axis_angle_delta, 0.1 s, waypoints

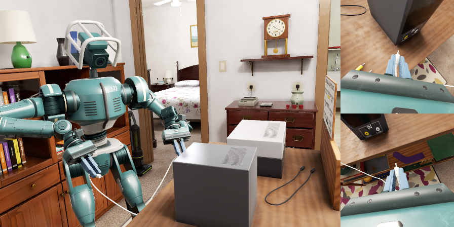R 433 -165 116, 64 30 -71, 43 -91 0, 11. L 511 165 114, 68 -19 -71, -26 -96 0, 11. Base. Camera 1324 -418 494, -82 54 -20, 56 83 -6

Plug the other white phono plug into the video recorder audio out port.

right position: 0.0 0.0 0.0; rotation: -0.18 0.42 -0.89 0.1; gripper: 0.0
left position: 0.1 0.0 0.0; gripper: 0.0
base: 0.0 0.0 0.0
